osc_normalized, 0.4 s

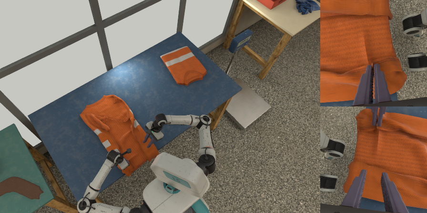R 422 -80 86, 0 44 -90, 100 1 0, 34. L 410 97 39, 1 -26 -97, -100 -1 0, 4. Base. Camera -91 250 1684, 38 -32 -87, -60 -80 3

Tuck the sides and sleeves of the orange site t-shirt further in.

[0.000, 0.000, 0.000, 0.000, 0.000, 0.000, 0.47, 0.002, -0.071, 0.040, 0.000, 0.000, 0.000, 0.90, 0.000, 0.000, 0.000]
